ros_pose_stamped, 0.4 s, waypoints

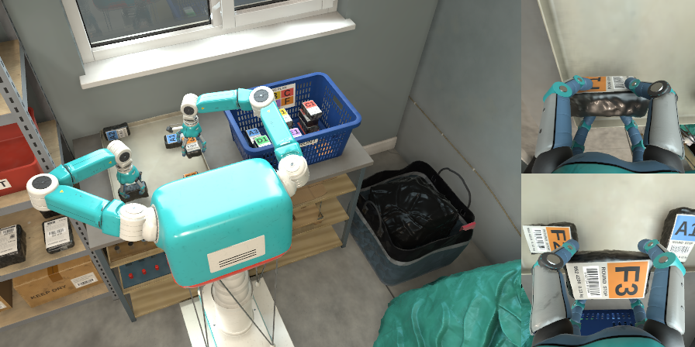R 509 -18 122, 0 10 -100, 69 -72 -7, 100, tips 0 -59 124, 60 0 123, 0 54 124, -56 0 124. L 394 260 85, 0 -2 -100, 67 -74 2, 62, tips 0 39 123, 37 0 123, 0 -36 123, -34 0 123. Base. Camera -848 212 1447, 62 -25 -75, -37 -93 0
right_pose: {position: {x: 0.5087, y: -0.0175, z: 0.1220}, orientation: {x: -0.928, y: -0.368, z: -0.021, w: 0.045}}
right_gripper: {position: 0.0999}
right_thumb: {thumb_x: 0.0000, thumb_y: -0.0591, thumb_z: 0.1243}
right_index: {index_x: 0.0596, index_y: 0.0000, index_z: 0.1233}
right_middle: {middle_x: 0.0000, middle_y: 0.0542, middle_z: 0.1238}
right_ring: {ring_x: -0.0558, ring_y: 0.0000, ring_z: 0.1237}
left_pose: {position: {x: 0.3939, y: 0.2600, z: 0.0851}, orientation: {x: 0.933, y: 0.360, z: -0.002, w: 0.011}}
left_gripper: {position: 0.0616}
left_thumb: {thumb_x: 0.0000, thumb_y: 0.0391, thumb_z: 0.1229}
left_index: {index_x: 0.0371, index_y: 0.0000, index_z: 0.1230}
left_middle: {middle_x: 0.0000, middle_y: -0.0359, middle_z: 0.1230}
left_ring: {ring_x: -0.0345, ring_y: 0.0000, ring_z: 0.1228}
base: {forward: 0.0000, left: 0.0000, turn_left: 0.000}

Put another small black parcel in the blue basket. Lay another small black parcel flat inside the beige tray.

right_pose: {position: {x: 0.4945, y: -0.0895, z: 0.2197}, orientation: {x: -0.928, y: -0.369, z: -0.019, w: 0.045}}
right_gripper: {position: 0.0849}
right_thumb: {thumb_x: 0.0000, thumb_y: -0.0472, thumb_z: 0.1250}
right_index: {index_x: 0.0376, index_y: -0.0030, index_z: 0.1243}
right_middle: {middle_x: -0.0020, middle_y: 0.0372, middle_z: 0.1238}
right_ring: {ring_x: -0.0358, ring_y: -0.0030, ring_z: 0.1237}
left_pose: {position: {x: 0.4306, y: 0.1897, z: 0.1184}, orientation: {x: 0.983, y: 0.134, z: -0.012, w: 0.129}}
left_gripper: {position: 0.0471}
left_thumb: {thumb_x: 0.0000, thumb_y: 0.0277, thumb_z: 0.1199}
left_index: {index_x: 0.0161, index_y: -0.0010, index_z: 0.1170}
left_middle: {middle_x: 0.0000, middle_y: -0.0141, middle_z: 0.1162}
left_ring: {ring_x: -0.0137, ring_y: -0.0010, ring_z: 0.1160}
